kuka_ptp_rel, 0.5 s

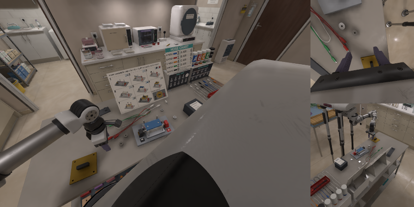R joints -62 98 82 138 79 89 34, 559 -45 121, 1 0 -100, -94 35 -1, 65. Torso joints 655. Base. Camera 230 -56 601, 53 -49 -69, -68 -73 0

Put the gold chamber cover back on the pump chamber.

PTP_REL {A1 -16.11, A2 -3.73, A3 4.12, A4 -3.99, A5 5.46, A6 0.20, A7 20.47}
